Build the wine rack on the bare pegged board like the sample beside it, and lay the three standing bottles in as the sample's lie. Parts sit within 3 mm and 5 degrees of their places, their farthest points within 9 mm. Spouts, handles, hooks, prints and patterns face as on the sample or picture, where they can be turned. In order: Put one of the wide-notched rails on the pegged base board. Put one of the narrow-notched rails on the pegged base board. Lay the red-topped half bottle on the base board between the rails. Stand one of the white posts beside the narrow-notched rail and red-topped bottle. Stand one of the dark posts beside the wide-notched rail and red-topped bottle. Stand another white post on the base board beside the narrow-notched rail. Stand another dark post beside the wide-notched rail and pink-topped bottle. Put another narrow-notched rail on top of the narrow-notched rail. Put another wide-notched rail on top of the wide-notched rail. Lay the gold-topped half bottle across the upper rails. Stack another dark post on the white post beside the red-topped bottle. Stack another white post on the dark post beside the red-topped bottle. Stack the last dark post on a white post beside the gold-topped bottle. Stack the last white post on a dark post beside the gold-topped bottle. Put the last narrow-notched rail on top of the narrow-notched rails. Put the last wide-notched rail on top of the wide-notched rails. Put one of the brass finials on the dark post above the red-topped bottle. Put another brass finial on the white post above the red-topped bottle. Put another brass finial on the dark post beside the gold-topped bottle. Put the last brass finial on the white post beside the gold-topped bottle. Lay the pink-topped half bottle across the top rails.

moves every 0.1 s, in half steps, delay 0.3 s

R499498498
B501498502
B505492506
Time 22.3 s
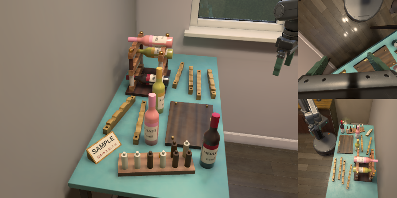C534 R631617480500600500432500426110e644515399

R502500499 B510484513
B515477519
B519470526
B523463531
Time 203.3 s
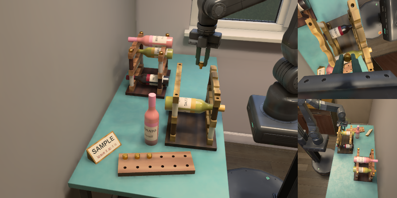C534 R554614484500600500593500463020e634511474

R558494583502478499500
R545510565502482499500
R528528544502488499500
R511540522
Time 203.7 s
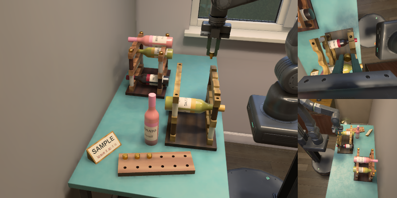C534 R567611503499600500598500479020e644510475

R503542505
R500526500
hold
hold
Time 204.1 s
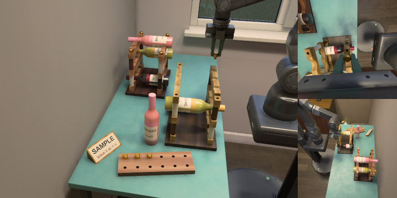C534 R573618511500600500599500487020e643510474

hold
hold
hold
R497500499
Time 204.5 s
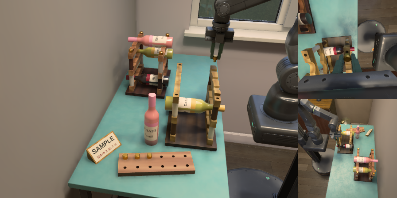C534 R573620511500600501599500487020e641510475

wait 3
R502514499499500494500
R502526499499500489500
R500528500499500489500
R500524500
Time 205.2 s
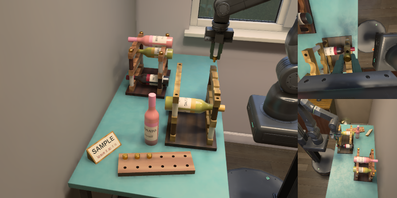C534 R572620511500600501599500487020e641510475

R500522500
R502522499
R502524499
R502524499
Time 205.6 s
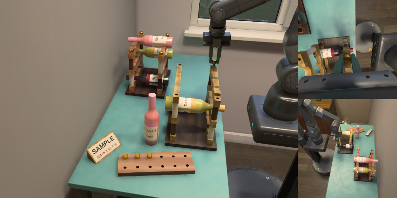C534 R572626511506600500599494487020e634511477

R502518499
hold
R502506499
R502500499
